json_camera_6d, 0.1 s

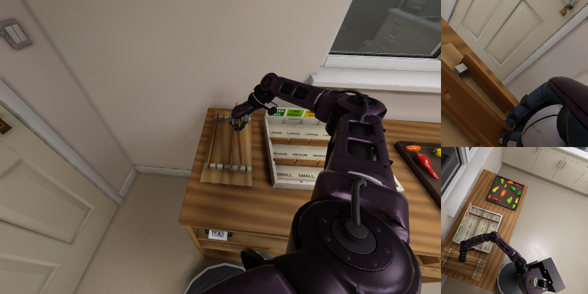R 75 -75 678, 0 66 75, -100 2 -2, 1, tips 14 34 104, 17 48 105, 3 49 106, -10 49 102, -24 53 92. Base. Head -34 49. Camera 585, 0 -66 -75
{"arm": {"position": [0.075, -0.075, 0.678], "rotation": [0.031, 0.754, -0.657, -1.000, 0.025, -0.020], "gripper": 0.001, "thumb": [0.014, 0.034, 0.104], "index": [0.017, 0.048, 0.105], "middle": [0.003, 0.049, 0.106], "ring": [-0.010, 0.049, 0.102], "little": [-0.024, 0.053, 0.092]}, "base": [0.000, 0.000, 0.000], "head": [-0.600, 0.851]}

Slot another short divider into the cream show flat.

{"arm": {"position": [0.117, -0.058, 0.669], "rotation": [0.118, 0.748, -0.653, -0.993, 0.089, -0.078], "gripper": 0.000, "thumb": [0.016, 0.049, 0.098], "index": [0.017, 0.039, 0.101], "middle": [0.003, 0.044, 0.103], "ring": [-0.010, 0.049, 0.102], "little": [-0.024, 0.054, 0.092]}, "base": [0.000, 0.000, 0.000], "head": [-0.600, 0.851]}
